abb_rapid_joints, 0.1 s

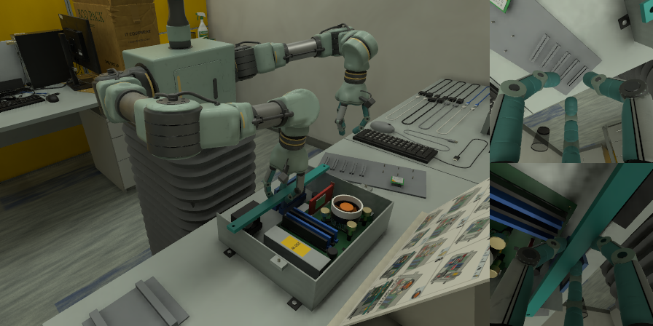R joints 97 13 -98 102 -110 100 55, 423 3 101, -11 0 -99, -99 -1 11, 35, tips 0 -15 150, 22 21 153, -22 21 153. L joints 106 66 -95 121 -119 116 -74, 398 331 165, 0 0 -100, 0 -100 0, 33, tips 0 25 146, 21 -13 146, -21 -13 146. Torso joints 311. Base. Camera 840 -520 587, -63 59 -51, 69 72 -2
T_ROB_R: MoveAbsJ [96.9,13.5,-97.7,101.5,-109.5,100.0,55.0], vmax, fine, tool0;
T_ROB_R: g_MoveTo 34.7;
T_ROB_R: Set_thumb [0.0,-14.5,150.3];
T_ROB_R: Set_index [22.0,21.5,152.8];
T_ROB_R: Set_middle [-22.2,21.3,152.7];
T_ROB_L: MoveAbsJ [105.9,66.0,-95.3,120.8,-118.7,116.2,-73.9], vmax, fine, tool0;
T_ROB_L: g_MoveTo 33.5;
T_ROB_L: Set_thumb [0.0,25.2,146.2];
T_ROB_L: Set_index [21.0,-12.6,146.2];
T_ROB_L: Set_middle [-21.0,-12.6,146.2];
Set_torso [310.5];
Set_base [0.0,0.0,0.0];

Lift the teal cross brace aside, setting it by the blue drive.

T_ROB_R: MoveAbsJ [96.9,13.3,-97.7,101.1,-109.4,100.0,54.8], vmax, fine, tool0;
T_ROB_R: g_MoveTo 19.5;
T_ROB_R: Set_thumb [0.0,15.3,131.6];
T_ROB_R: Set_index [12.1,3.8,148.4];
T_ROB_R: Set_middle [-12.8,4.1,148.5];
T_ROB_L: g_MoveTo 34.0;
T_ROB_L: Set_thumb [0.0,25.3,146.2];
T_ROB_L: Set_index [21.3,-12.8,146.4];
T_ROB_L: Set_middle [-21.3,-12.8,146.4];
Set_base [-0.1,-0.1,0.0];
